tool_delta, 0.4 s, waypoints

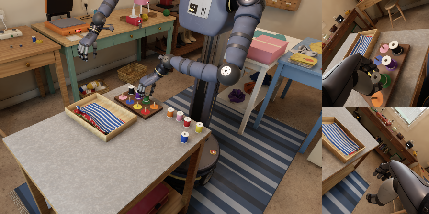R -364 572 1218, -4 100 -8, -46 -9 -88, 52, tips 15 13 124, 21 80 125, 3 80 126, -13 80 122, -27 83 109. L -31 673 1032, 0 100 0, 98 0 20, 26, tips 15 -24 124, 21 -66 126, 3 -65 126, -13 -59 122, -28 -61 110. Base. Camera 1525, 4 59 81, 100 -7 0

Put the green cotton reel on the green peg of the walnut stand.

R500500500500500500499t500500500i500500500m500500500r500500500l500500500 L500500510500500500485t500490498i500506499m500505499r500500500l500500500 B500500500
